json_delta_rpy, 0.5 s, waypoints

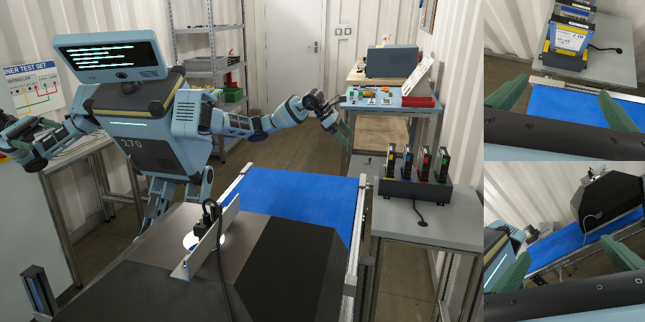R 429 -129 348, 2 99 -12, 96 -6 -28, 110. L -155 785 202, 0 69 -73, 100 -2 -2, 110. Base. Camera 1167 867 667, -85 -35 -39, -36 93 -6

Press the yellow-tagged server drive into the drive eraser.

{"right": {"position": {"x": 0.1, "y": 0.1, "z": -0.1}}, "left": {"position": {"x": -0.5, "y": -17.3, "z": 10.4}, "rotation": {"roll": -4.5, "pitch": 0.0, "yaw": -0.1}}}
